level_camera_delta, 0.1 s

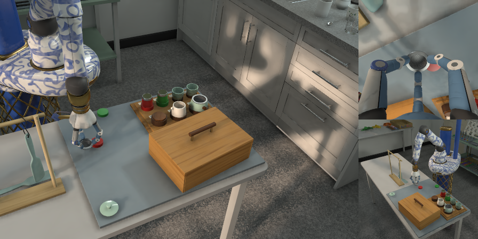R -291 907 934, 0 100 -1, 42 1 91, 41, tips 0 -29 146, 26 15 146, -24 13 146. Base. Camera 979, 4 64 77, 100 -6 0

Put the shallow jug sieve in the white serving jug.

R544480528500500500485t500504499i494497498m507496498 B500500500
